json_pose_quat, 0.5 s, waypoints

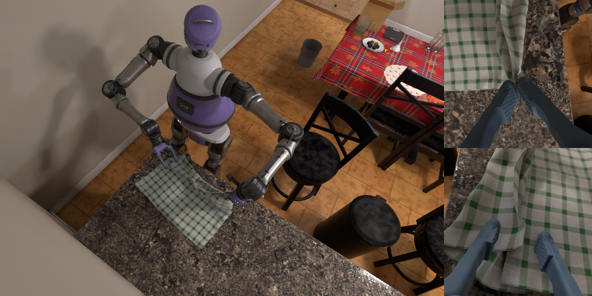R 444 123 40, 19 75 -64, 97 -24 0, 45. L 473 489 171, -4 -34 -94, -99 -8 7, 2. Camera 927 593 1249, -50 -21 -84, -54 84 11
{"right": {"position": [0.444, 0.123, 0.040], "rotation": [0.261, -0.712, -0.558, -0.336], "gripper": 0.045}, "left": {"position": [0.473, 0.489, 0.171], "rotation": [0.140, 0.727, -0.665, 0.102], "gripper": 0.002}}

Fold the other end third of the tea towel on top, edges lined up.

{"right": {"position": [0.448, 0.136, 0.029], "rotation": [0.262, -0.715, -0.555, -0.335], "gripper": 0.016}, "left": {"rotation": [0.140, 0.727, -0.664, 0.102]}}
